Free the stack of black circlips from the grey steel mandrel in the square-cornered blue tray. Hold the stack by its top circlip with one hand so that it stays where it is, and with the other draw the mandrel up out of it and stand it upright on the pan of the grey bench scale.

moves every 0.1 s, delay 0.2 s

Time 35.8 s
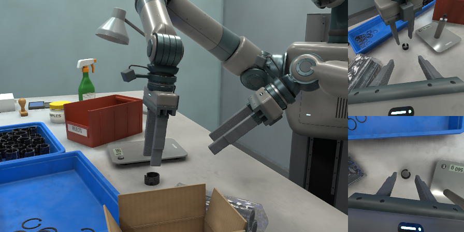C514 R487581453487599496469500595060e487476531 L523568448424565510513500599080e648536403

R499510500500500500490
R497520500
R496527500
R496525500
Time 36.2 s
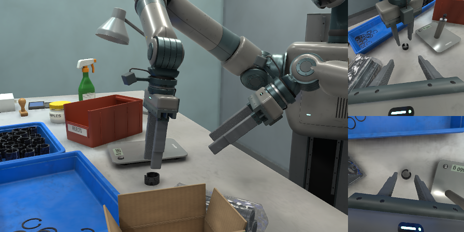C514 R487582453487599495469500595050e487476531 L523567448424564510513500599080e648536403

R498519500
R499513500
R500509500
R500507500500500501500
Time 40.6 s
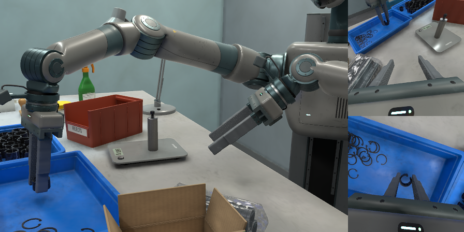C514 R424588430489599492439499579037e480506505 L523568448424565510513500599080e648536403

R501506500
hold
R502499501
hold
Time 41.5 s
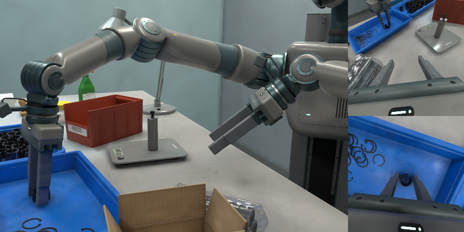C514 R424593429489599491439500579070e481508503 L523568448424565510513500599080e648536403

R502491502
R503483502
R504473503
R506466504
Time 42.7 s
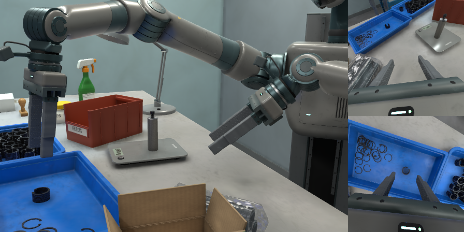C514 R427563432489599491439500579070e484494508 L523567448424564510513500599080e648536403

hold
hold
hold
hold
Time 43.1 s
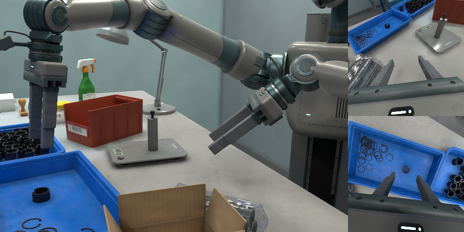C514 R427561432489599491439500579070e484493508 L523568448424565510513500599080e648536403

hold
hold
hold
hold
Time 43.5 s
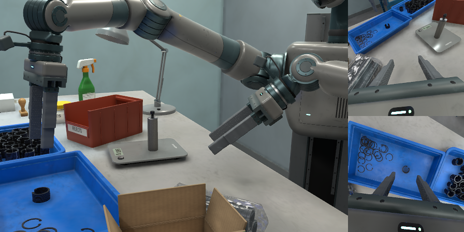C514 R428561432489599491439500579070e484493508 L523568448424565510513500599080e648536403

hold
hold
hold
hold
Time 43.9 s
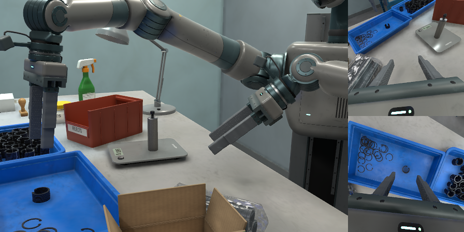C514 R428561432489599491439500579070e484493508 L523568448424565510513500599080e648536403

done
